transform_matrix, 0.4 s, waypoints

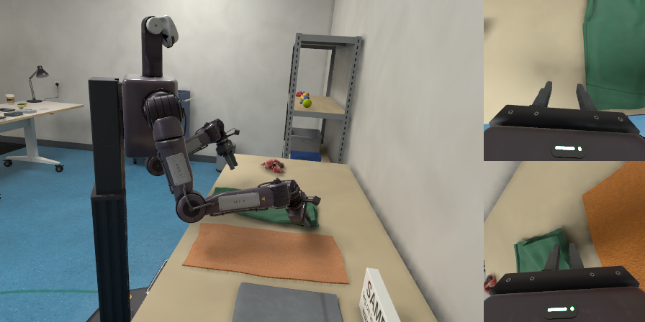R 612 -240 831, 60 23 -77, -45 -69 -56, 18. L 448 234 910, 41 -26 -87, -53 -85 0, 48. Base. Camera -11 -1261 1417, 30 91 -29, 95 -30 6
right matrix: 0.660 -0.451 0.600 0.612 -0.683 -0.693 0.230 -0.240 0.312 -0.562 -0.766 0.831; gripper: 0.018
left matrix: 0.740 -0.531 0.412 0.448 -0.466 -0.847 -0.256 0.234 0.485 -0.002 -0.875 0.910; gripper: 0.048
base: 0.000 0.000 0.000

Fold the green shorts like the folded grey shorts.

right matrix: 0.661 -0.453 0.599 0.610 -0.684 -0.692 0.232 -0.243 0.309 -0.562 -0.767 0.834; gripper: 0.030
left matrix: 0.740 -0.531 0.412 0.448 -0.465 -0.847 -0.257 0.234 0.485 -0.001 -0.874 0.910
